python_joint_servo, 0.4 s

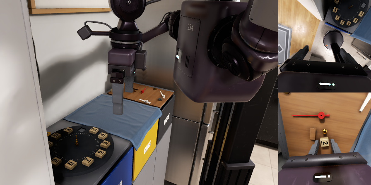R joints 91 104 -123 82 -58 4 -92, 227 -644 29, 0 0 -100, 33 94 0, 40. L joints 148 46 -116 136 -74 39 160, 328 158 342, 0 0 -100, -28 -96 0, 110. Torso joints 872. Base. Camera 365 605 553, -14 -90 -40, -99 14 5
right.servo_j([1.589, 1.823, -2.144, 1.425, -1.018, 0.074, -1.605])
right.gripper.move(0.040)
left.servo_j([2.581, 0.800, -2.031, 2.371, -1.294, 0.681, 2.791])
left.gripper.move(0.110)
torso.move(0.872)
base.move(0.000, 0.000, 0.000)

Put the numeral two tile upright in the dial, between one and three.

right.servo_j([1.588, 1.827, -2.143, 1.430, -1.016, 0.072, -1.606])
right.gripper.move(0.017)
